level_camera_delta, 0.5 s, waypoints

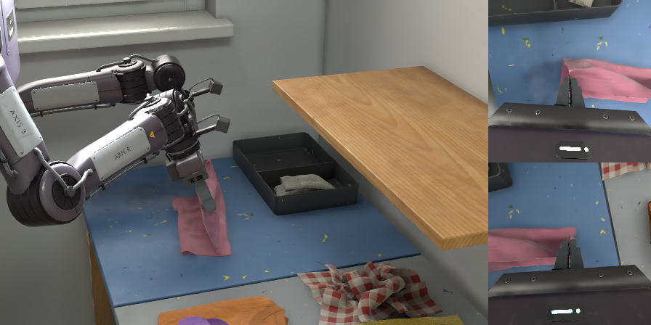R -61 738 1403, 37 93 -1, 14 -7 -99, 2. L -93 739 1616, 29 96 6, 15 1 -99, 2. Base. Camera 845, 0 42 91, 100 -1 0

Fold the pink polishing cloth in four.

R549499511483504491503 L552498510500501501498 B500500500
